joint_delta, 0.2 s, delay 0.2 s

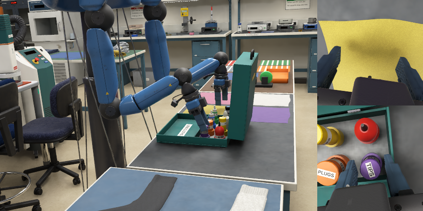R joints -32 -4 121 -7 -96 18, 424 -33 79, 37 8 -93, 21 -98 0, 47. L joints 39 -2 117 0 -115 -39, 335 424 57, 0 0 -100, 0 -100 0, 94. Torso joints 698. Base. Camera 975 -1358 586, -48 83 -28, 87 48 -6

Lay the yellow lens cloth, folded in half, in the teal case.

R494506544497449499500
